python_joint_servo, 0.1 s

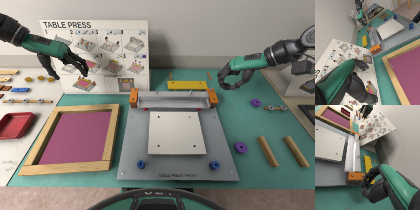R joints 72 81 -62 111 107 -62 -35, 464 -273 117, 0 0 -100, 50 86 0, 20, tips 15 29 124, 24 63 125, 5 65 125, -11 43 56, -22 42 51. L joints 69 73 -49 95 113 -83 -56, 481 322 156, 0 1 -100, -26 97 1, 82, tips 14 2 124, 24 -95 125, 7 -95 125, -10 -40 66, -21 -39 59. Torso joints 222. Base. Head 0 46. Camera 143 0 441, 57 0 -82, 0 -100 0
right.servo_j([1.251, 1.408, -1.081, 1.937, 1.871, -1.075, -0.617])
right.gripper.move(0.020)
right.move_thumb(0.015, 0.029, 0.124)
right.move_index(0.024, 0.063, 0.125)
right.move_middle(0.005, 0.065, 0.125)
right.move_ring(-0.011, 0.043, 0.056)
right.move_little(-0.022, 0.042, 0.051)
left.servo_j([1.202, 1.276, -0.852, 1.655, 1.967, -1.441, -0.973])
left.gripper.move(0.082)
left.move_thumb(0.014, 0.002, 0.124)
left.move_index(0.024, -0.095, 0.125)
left.move_middle(0.007, -0.095, 0.125)
left.move_ring(-0.010, -0.040, 0.066)
left.move_little(-0.021, -0.039, 0.059)
torso.move(0.222)
base.move(0.000, 0.000, 0.000)
head.move(0.001, 0.808)

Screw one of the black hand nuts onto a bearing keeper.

right.servo_j([1.370, 1.319, -1.190, 1.942, 1.805, -1.056, -0.508])
right.gripper.move(0.005)
right.move_thumb(0.017, 0.050, 0.116)
right.move_index(0.022, 0.052, 0.121)
right.move_middle(0.005, 0.053, 0.120)
right.move_ring(-0.010, 0.043, 0.056)
right.move_little(-0.021, 0.041, 0.051)
left.servo_j([1.203, 1.279, -0.851, 1.658, 1.969, -1.441, -0.970])
left.move_thumb(0.015, 0.002, 0.124)
